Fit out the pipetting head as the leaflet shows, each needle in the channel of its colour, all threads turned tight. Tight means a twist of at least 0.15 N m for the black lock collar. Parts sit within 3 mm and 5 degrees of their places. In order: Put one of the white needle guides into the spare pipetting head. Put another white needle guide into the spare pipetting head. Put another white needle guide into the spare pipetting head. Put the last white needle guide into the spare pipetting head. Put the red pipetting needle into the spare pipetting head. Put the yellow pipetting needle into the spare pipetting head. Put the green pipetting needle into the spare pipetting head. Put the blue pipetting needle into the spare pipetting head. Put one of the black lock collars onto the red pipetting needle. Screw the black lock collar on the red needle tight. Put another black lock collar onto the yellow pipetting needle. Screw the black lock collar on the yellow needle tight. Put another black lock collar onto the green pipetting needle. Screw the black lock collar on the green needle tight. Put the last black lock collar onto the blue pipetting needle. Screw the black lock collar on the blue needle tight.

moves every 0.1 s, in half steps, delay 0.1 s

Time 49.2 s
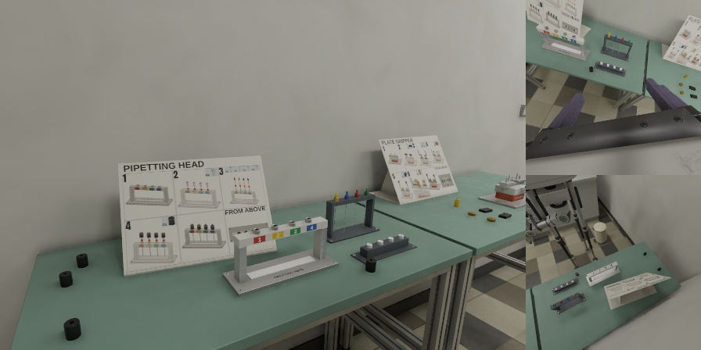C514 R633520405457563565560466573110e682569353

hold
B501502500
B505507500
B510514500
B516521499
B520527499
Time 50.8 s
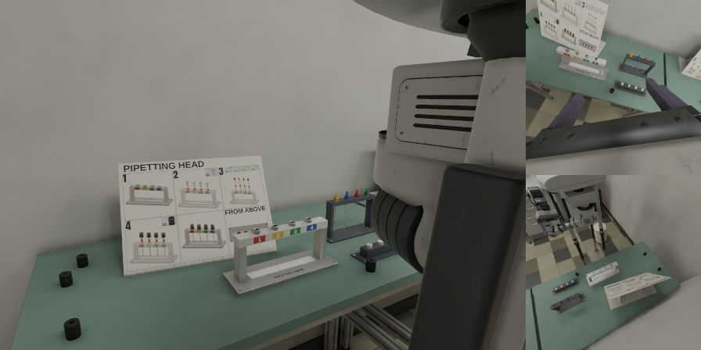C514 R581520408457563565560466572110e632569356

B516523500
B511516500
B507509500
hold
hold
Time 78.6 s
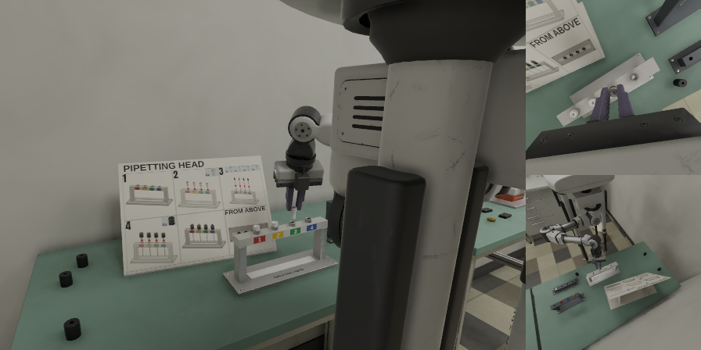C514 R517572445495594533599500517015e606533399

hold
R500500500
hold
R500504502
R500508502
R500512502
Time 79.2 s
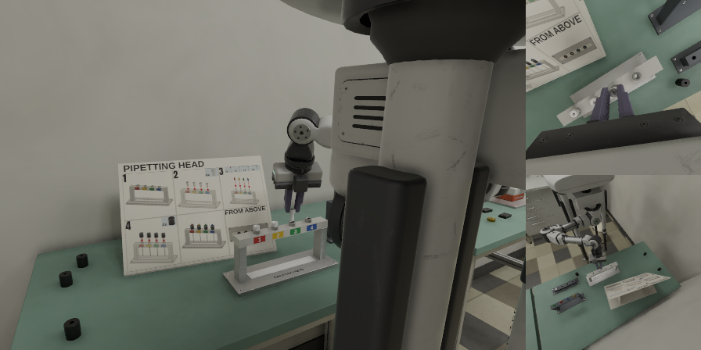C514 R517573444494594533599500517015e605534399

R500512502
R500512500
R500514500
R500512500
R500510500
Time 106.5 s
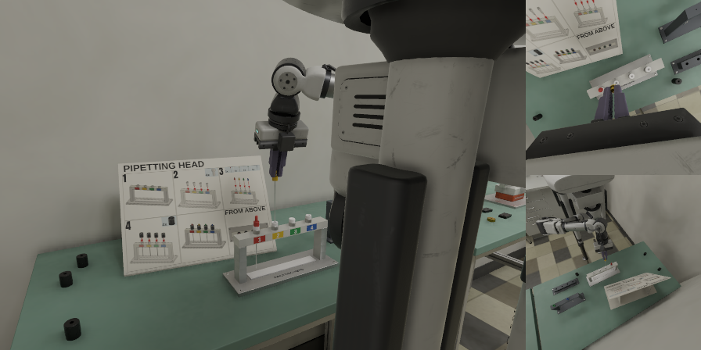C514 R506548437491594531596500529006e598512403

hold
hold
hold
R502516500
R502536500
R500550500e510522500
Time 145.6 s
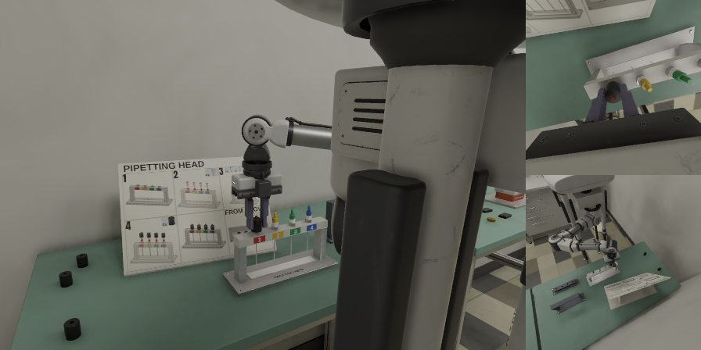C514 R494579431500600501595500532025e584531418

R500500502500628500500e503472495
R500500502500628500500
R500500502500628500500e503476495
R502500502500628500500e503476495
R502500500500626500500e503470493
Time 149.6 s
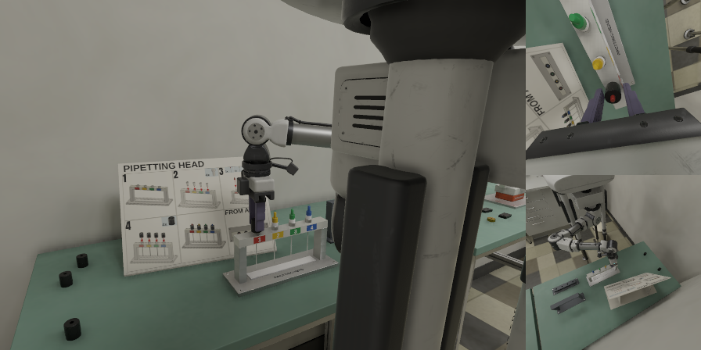C514 R495579431500600500543500410035e584530418

R500500500500372498500e495520505
R500500500500374500500
R500500500502374500500e498512500
R500502500500372500500e503482497
R500498502500372500500e502478498
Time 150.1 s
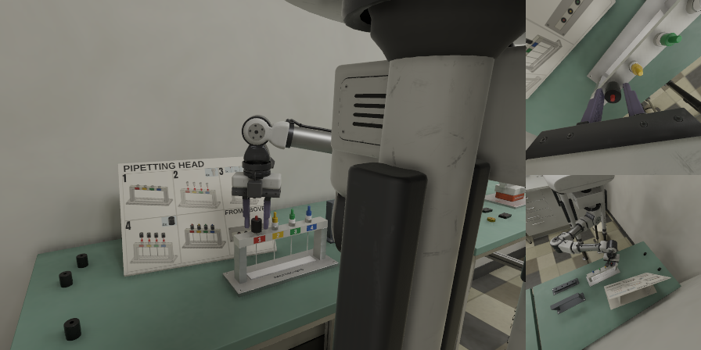C514 R495579431500600500600500499035e583535419

R500496502500374500500e500494500
R500504498500392500500
R498502500500438500500
R500500500500478500500
hold
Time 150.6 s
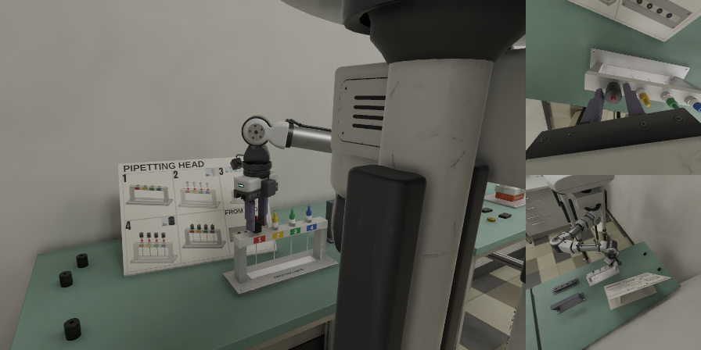C514 R494579431500600500560500580035e583534419

hold
R500500500500502500482
hold
hold
hold
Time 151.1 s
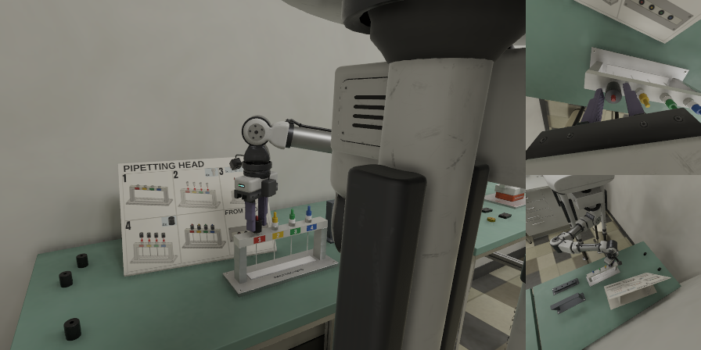C514 R494579431500600500559500581035e583535419

hold
hold
R500500500500518500500e502488498
R500500500500564500500
R500500500500604500500
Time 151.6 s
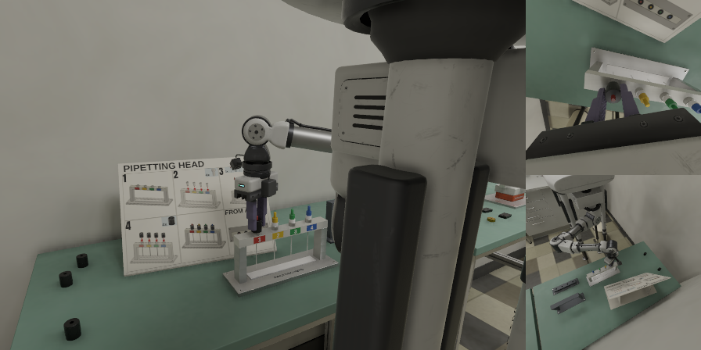C514 R495579431500600500562500578025e583534419

R500500500500624500500e503478497
R500500500500626500500
R500500500500628500500e502478498
R500500502500628500500e503474495
R500500500500628500500
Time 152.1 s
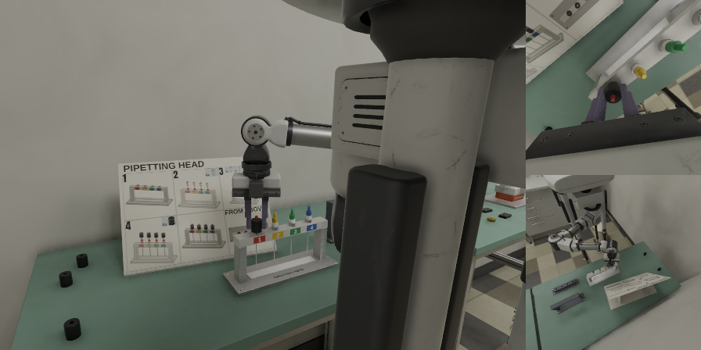C514 R494579431500600500599500488025e584529418

R500500500500626500500e503476495
R502500500500626500500
R502500500500628500500e503472493
R502500500500628500500
R502500500500628500500e502468491
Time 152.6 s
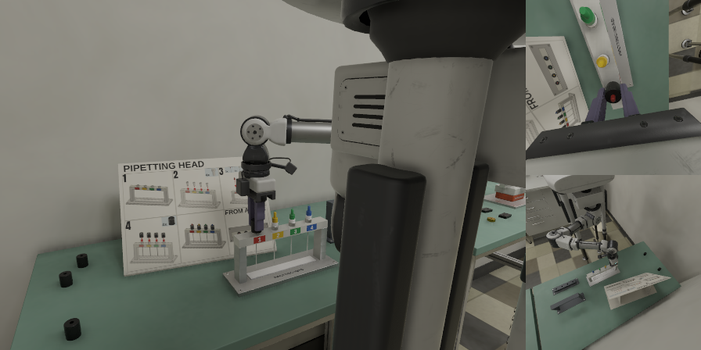C514 R494579431500600500533500405025e584522417

R502500500500626500500
R502500500500626500500e500464490
R502500498500628500500
R502500498500628500500e500466490
R502500498500626500500e497462488
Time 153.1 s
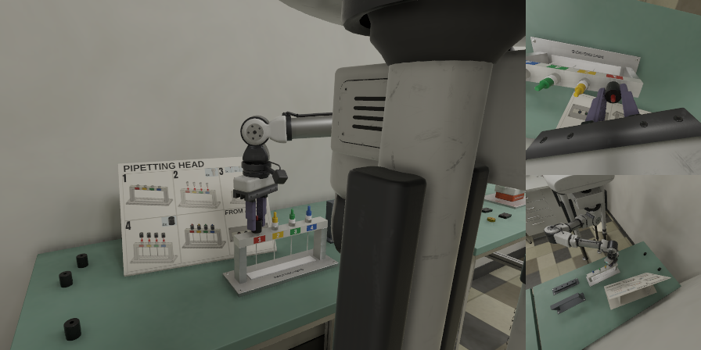C514 R494579431500600499429499429025e583514415

R502500498500626500500e501482494
R502500498500628500500e502496498
R499500496500628500500
R499500496500626500500e502506502
R499500496500608502510
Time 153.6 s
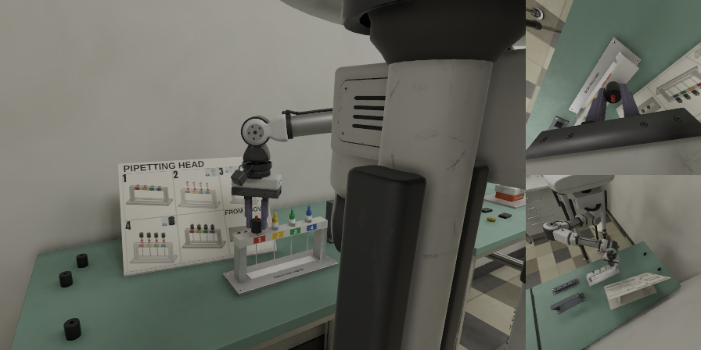C514 R495579431500600500406500533025e583509414

R500500498500562502500
R500500498500522500500
hold
hold
hold
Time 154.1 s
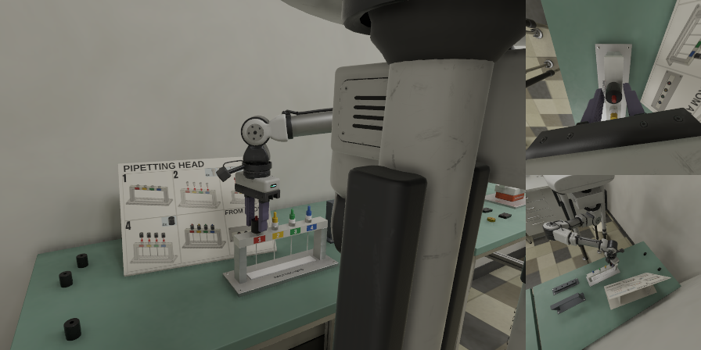C514 R495579431500600500433500574035e583510414

R500500500500480500500
R500500500500436500500
R500500500500394500500
R498500500500376500500e504536509
R498500500500374500500
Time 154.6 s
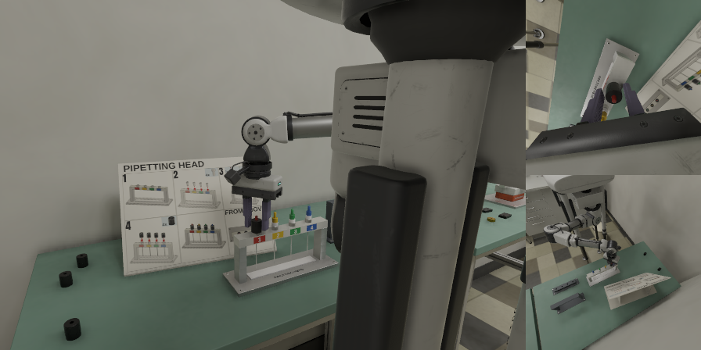C514 R495579431499600500405499532035e584515415

R500500500500374500500e500530508
R502500500500372500500
R502500500500372500500e497526507
R500502500502372500500
R500500500502374500500e497522505
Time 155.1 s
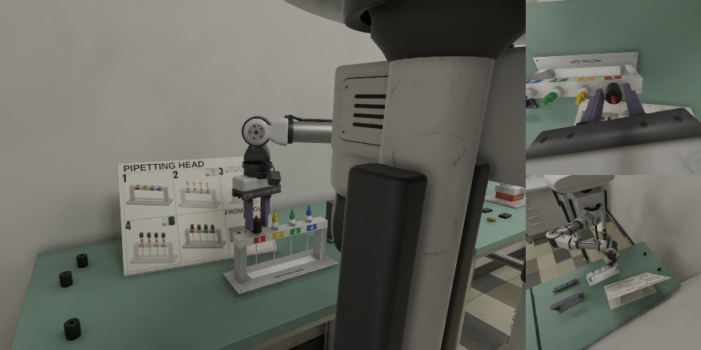C514 R495579431499600499422499437035e584523417

R500500500500374500500
R500500500500374498500e499518504
R500500500502372500500
R500500500502372500500e498516502
R500500500500372500500
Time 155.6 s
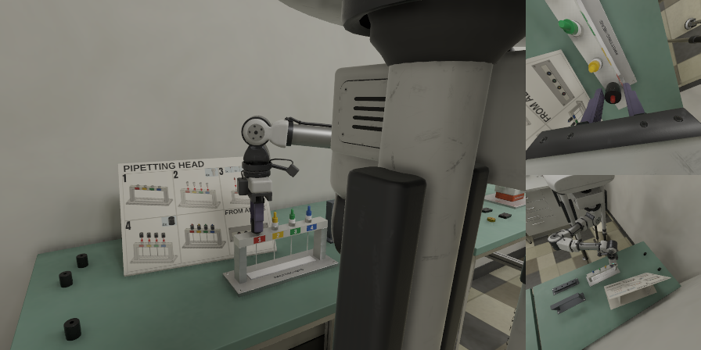C514 R494579431499600500533500406035e584529418

R500500500500374498500e497520505
R500500500500374500500e498516502
R500500500502374500500
R500500500502372500500e498516502
R500500500500372500500e502484498
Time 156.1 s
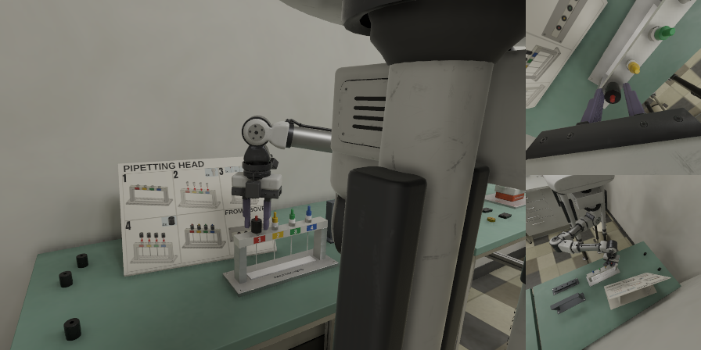C514 R495579431500600500599500488035e583534419

R500500500500374500500e503476495
R500500502500374500500
R500498500500392500500e498516502
R500500500500436500500
hold
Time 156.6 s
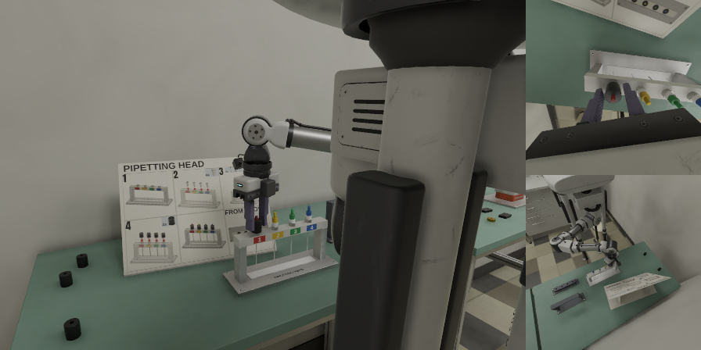C514 R494579431499600500562500579035e583534419

R500502500
hold
R500500500500500500465
hold
hold
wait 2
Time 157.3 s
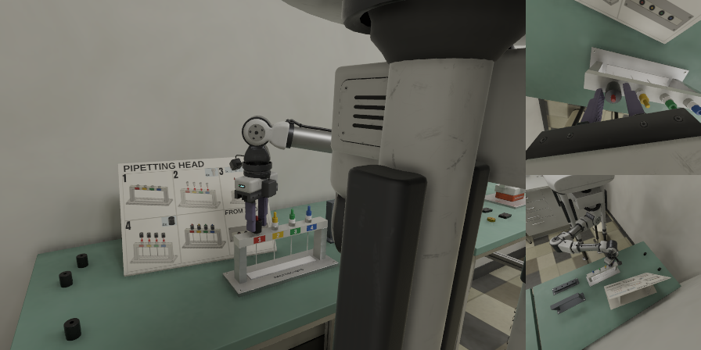C514 R495579431499600500558500581028e583534419

hold
R500500500500520500500
R500500500500564500500e502484498
R500500500500604500500
R500500500500622500500e502478498
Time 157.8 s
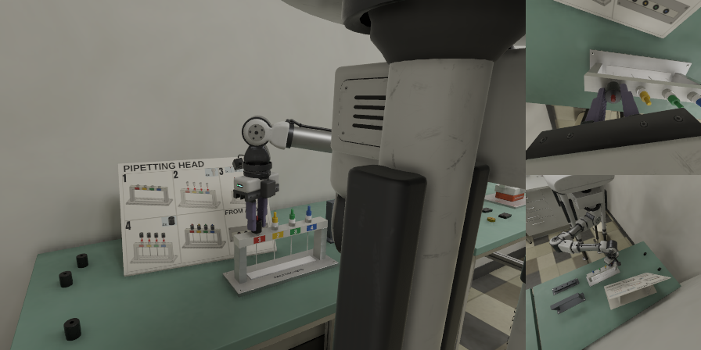C514 R495579431500600500572500569025e584533419

R500500500500626500500
R500500500500626500500e500478498
R500500500500626500500
R500500500500626500500e503474495
R500500500500628500500
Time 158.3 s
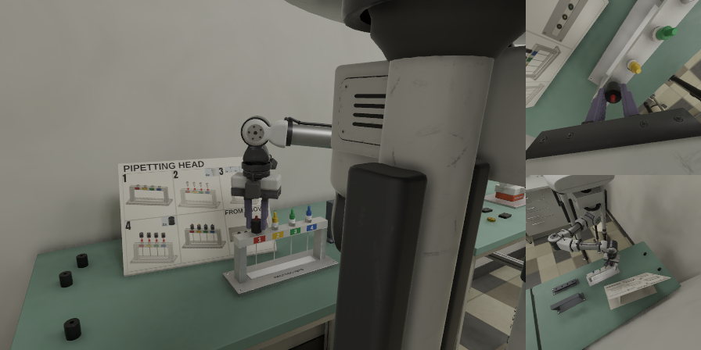C514 R494580431500600500595500468025e584528418

R502500500500628500500e505470493
R502500500500626502500
R502500500500626500500e503472493
R502500500500626500500e501472494
R502500500500626500500e500466492
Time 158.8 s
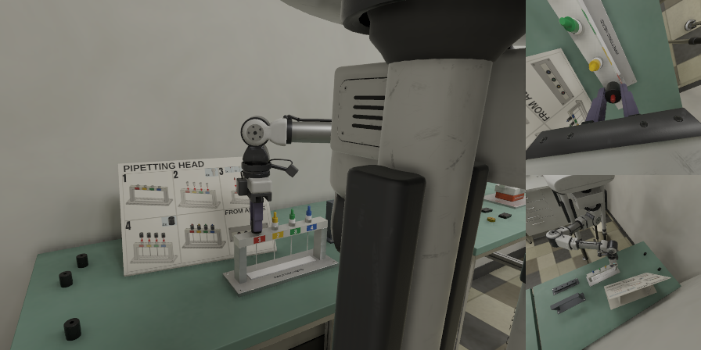C514 R494580431500600500513500401025e584522417

R502500498500626500500
R502500498500626500500e500466490
R502500498500626500500
R502500498500626500500e497460488
R502500498500620502500
